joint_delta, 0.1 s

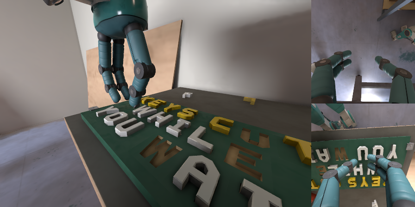R joints 121 17 -70 100 94 -94 44, 329 136 85, 0 1 -100, 41 91 1, 23, tips 0 -22 146, 12 17 146, -12 18 146. L joints 80 142 -76 98 -58 78 -139, 251 636 153, 0 0 -100, -43 -90 0, 56, tips 0 37 145, 12 -35 147, -12 -36 146. Torso joints 386. Base. Camera 183 31 131, 88 32 -34, 34 -94 0

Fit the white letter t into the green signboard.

R515502516492518485497498t500502499i500501500m500501500 L500500500500500500500499t500500500i500499500m500500500 B500500500
